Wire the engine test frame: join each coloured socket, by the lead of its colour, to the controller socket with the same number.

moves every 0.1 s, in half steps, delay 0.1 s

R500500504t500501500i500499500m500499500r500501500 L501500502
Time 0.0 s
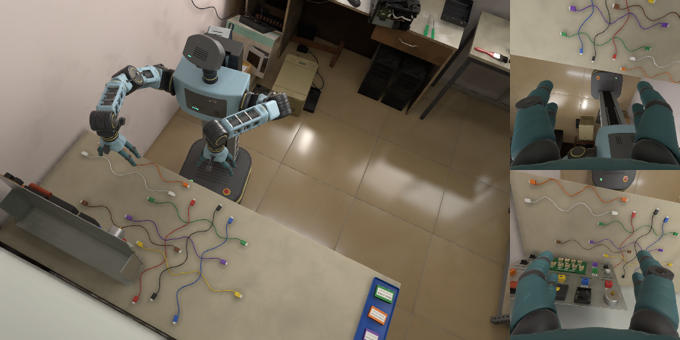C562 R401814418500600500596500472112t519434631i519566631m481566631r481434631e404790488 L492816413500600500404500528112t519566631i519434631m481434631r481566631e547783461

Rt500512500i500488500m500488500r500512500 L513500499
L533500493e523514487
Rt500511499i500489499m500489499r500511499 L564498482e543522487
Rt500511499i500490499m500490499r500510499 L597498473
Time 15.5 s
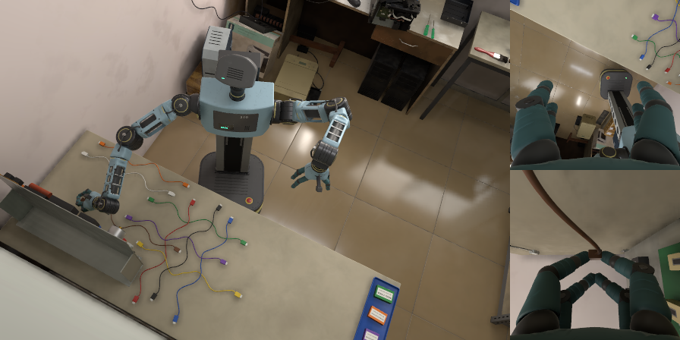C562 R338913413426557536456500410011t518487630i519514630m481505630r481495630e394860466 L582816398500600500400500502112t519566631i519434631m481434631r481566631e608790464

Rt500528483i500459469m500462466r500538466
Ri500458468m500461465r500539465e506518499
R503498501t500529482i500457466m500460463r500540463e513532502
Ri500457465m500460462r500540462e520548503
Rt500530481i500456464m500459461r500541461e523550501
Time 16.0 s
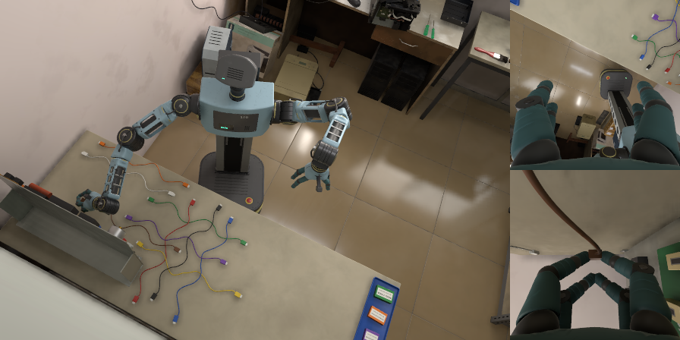C562 R338913413426557536456500410011t518487629i519514630m481505630r481495630e395862466 L582816398500600500400500502112t519566631i519434631m481434631r481566631e608790464

Rt500533477i500453457m500457454r500543454e527550499
Rt500535475i500452454m500456450r500544450e532550496
Re537550493
Re541550488
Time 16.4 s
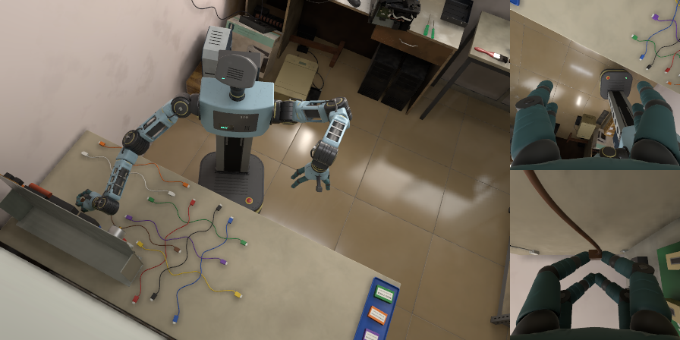C562 R338913413426558536456500410011t518487629i519514630m481504630r481496630e399870466 L582816398500600500400500502112t519566631i519434631m481434631r481566631e608790464

Re546548483
Re551544480
R499498503e552538475
Re550530474
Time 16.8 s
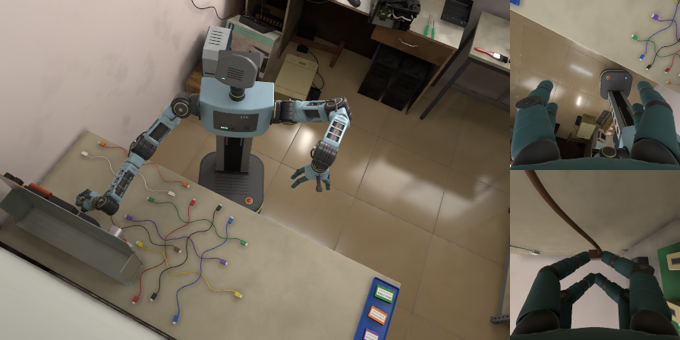C562 R338913413427558536456500410010t518487629i519514630m481504630r481496630e406879465 L582816398500600500400500502112t519566631i519434631m481434631r481566631e608790464

R502498503
hold
hold
R501498502
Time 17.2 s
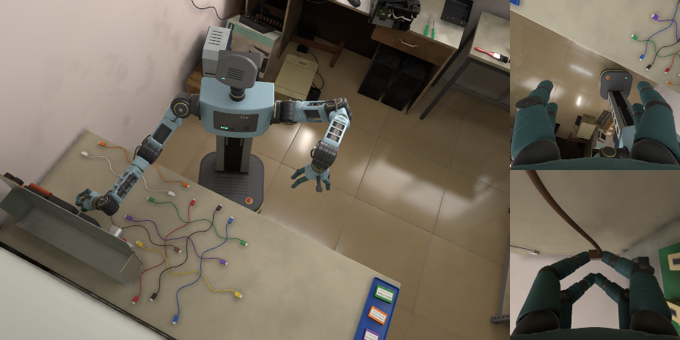C562 R338913413426557536456500410010t518487629i519514630m481504630r481496630e413883462 L582816398500600500400500502112t519566631i519434631m481434631r481566631e608790464

hold
Rt501534476i500452453
R502498503500498500500
R508494509500488500500
R514492517501476502500
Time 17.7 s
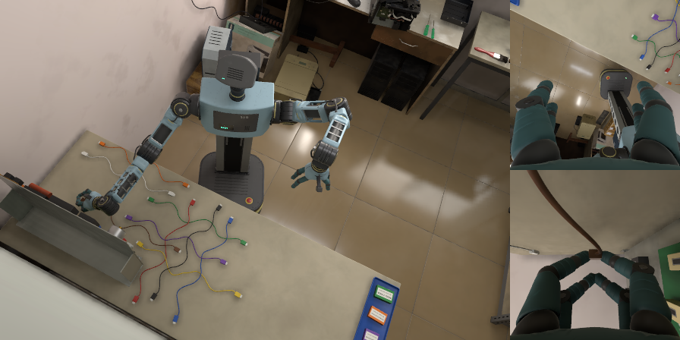C562 R338913413426557535457500410010t519487629i519514630m481504630r481496630e413883462 L582816398500600500400500502112t519566631i519434631m481434631r481566631e608790464

R524486530499458503500
R532482540500444504500
R536478547500436504500
R536478544500432504500
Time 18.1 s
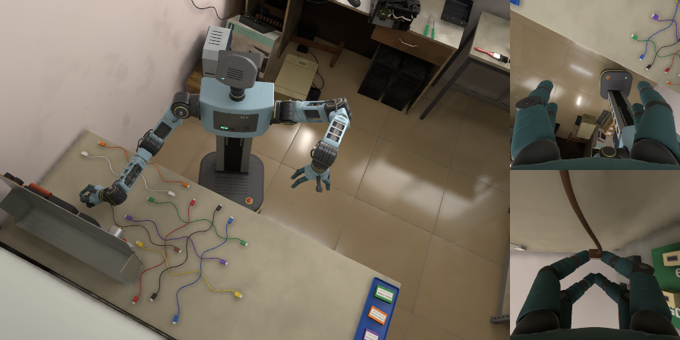C562 R341911418419556516480499402010t520487629i519514630m481504630r481496630e412891477 L582816398500600500400500502112t519566631i519434631m481434631r481566631e608790464

R532480537500430504500
R527484528500430504500
R519490517500430504500
R511496507500430504500
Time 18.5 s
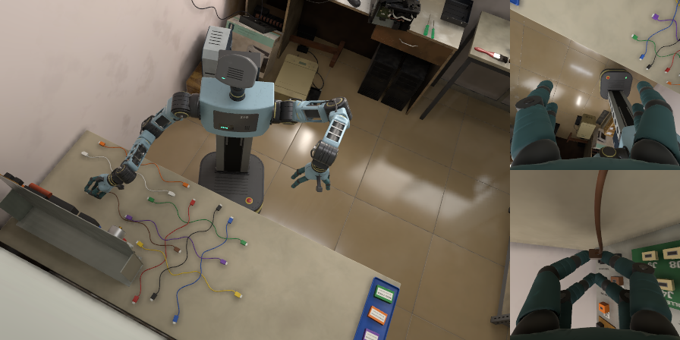C562 R347909423418554482521499402010t520487629i519514630m481504630r481496630e410893503 L582816398500600500400500502112t519566631i519434631m481434631r481566631e608790464

R502502495498428505500t498534477
R495506482498428504500
R485512469498428504500
R479516459498430504500
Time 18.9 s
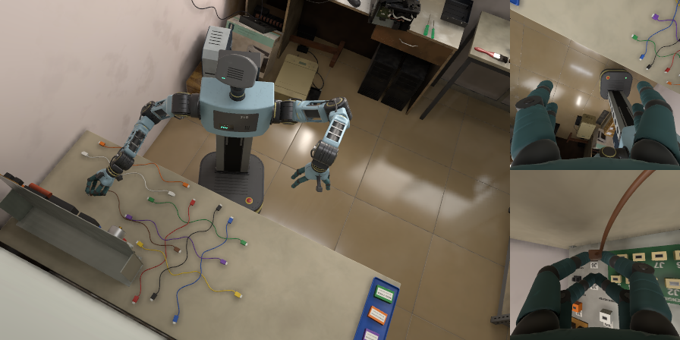C562 R347909421431552450559500419010t518487629i519514630m481504630r481496630e409887520 L582816398500600500400500502112t519566631i519434631m481434631r481566631e608790464

R472518451495430503500
R468518444495434503500
R461516435497446502500
R459512431498462501500
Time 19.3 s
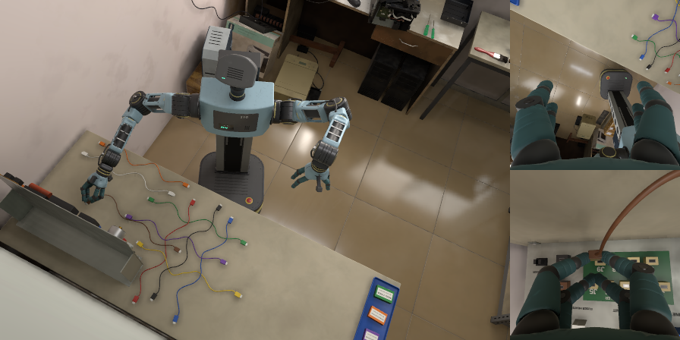C562 R344913411456550426586500449010t517488629i519514630m481504630r481496630e398873523 L582816398500600500400500502112t519566631i519434631m481434631r481566631e608790464

R461506435498480501500
R468500447t502533477i500452452
R478496469
hold
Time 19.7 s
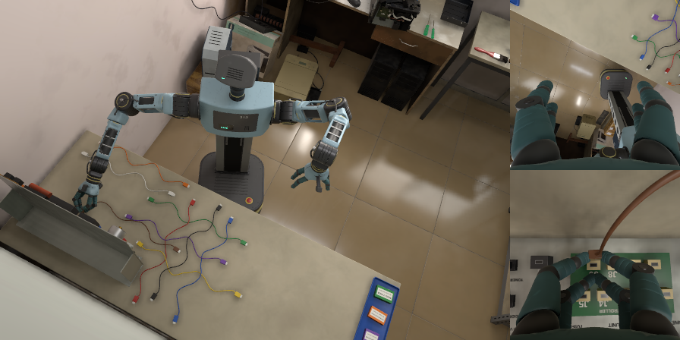C562 R338914400465549420592500460011t518487629i519514630m481504630r481496630e386858510 L582816398500600500400500502112t519566631i519434631m481434631r481566631e608790464

hold
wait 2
R501498502
R500494500
R499484494502498503500
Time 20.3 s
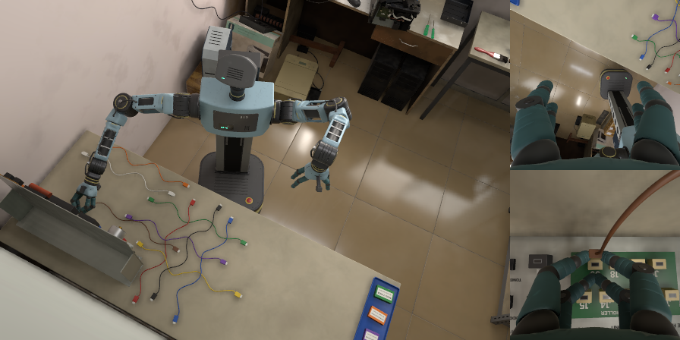C562 R337914399465549420592500460010t520487629i519514630m481504630r481496630e386857507 L582816398500600500400500502112t519566631i519434631m481434631r481566631e608790464

R497478486
R495478482502498503500
R493484483502498503500
R494490485
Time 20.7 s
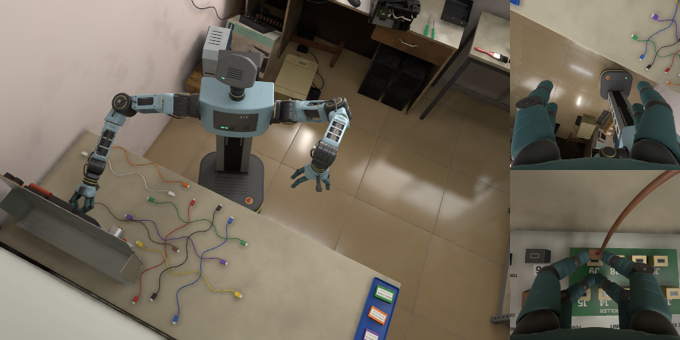C562 R336912397465549420592502461010t520487629i519514630m481504630r481496630e385854505 L582816398500600500400500502112t519566631i519434631m481434631r481566631e608790464

R494494490
R496496493
R498496497
hold
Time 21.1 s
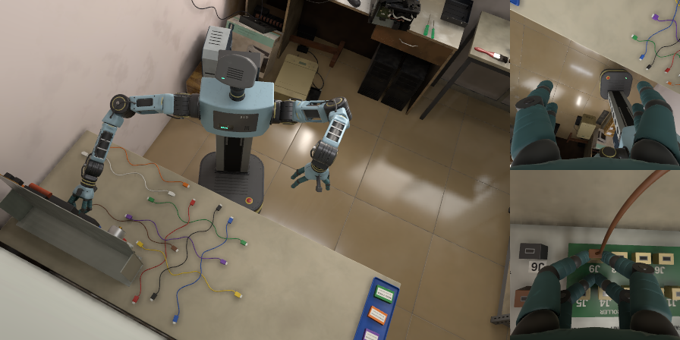C562 R335911395465549420592503461010t520487629i519514630m481504630r481496630e384852502 L582816398500600500400500502112t519566631i519434631m481434631r481566631e608790464

R499498498
Rt499533478i501452451
hold
hold
